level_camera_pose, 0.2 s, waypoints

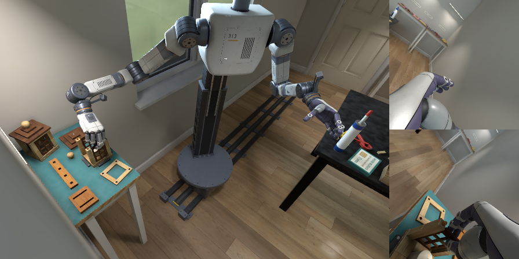R -358 704 594, -8 94 -32, 77 -15 -62, 8, tips 15 36 124, 24 58 126, 7 58 126, -10 41 62, -22 40 56. L 517 496 569, -55 13 -83, -83 1 55, 96, tips 15 12 123, 21 -106 124, 4 -106 125, -13 -107 122, -28 -104 102. Base. Camera 815, 6 70 71, 100 -8 0
R411676399492594468577485438008t500500500i500500500m500500500r500500500l500500500 L629624392445513417417501555096t500500500i500500500m500500500r500500500l500500500 B500500500

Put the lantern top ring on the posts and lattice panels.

R411676399492594468577485438044t500476501i500521500m499523500r500500502l500500502
